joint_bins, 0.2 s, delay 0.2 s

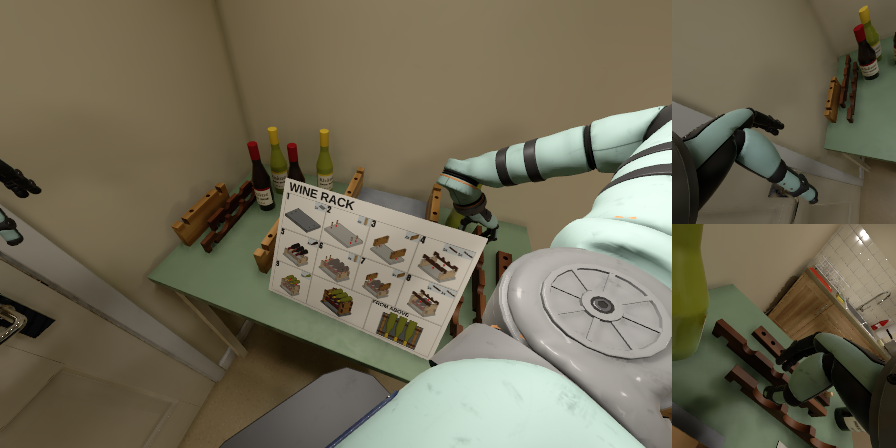R joints 87 104 -122 112 -131 98 -42, 241 -564 118, 6 -4 -100, -79 -61 -2, 32, tips 13 17 105, 20 62 106, 6 62 106. L joints 98 71 -68 115 108 -98 98, 477 176 378, -1 0 -100, -100 0 1, 81, tips 13 10 103, 18 -89 104, 3 -90 105. Torso joints 338. Base. Head -32 46. Camera 82 -43 608, 56 -36 -74, -52 -85 2

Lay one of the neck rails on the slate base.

119 130 125 127 131 114 130 103 128 128 128 128 128 128 128 128 128 128 128 128 127 128 128 128 255 128 128 128 128 128 128 128 128 128 128 128 128 128 128 128
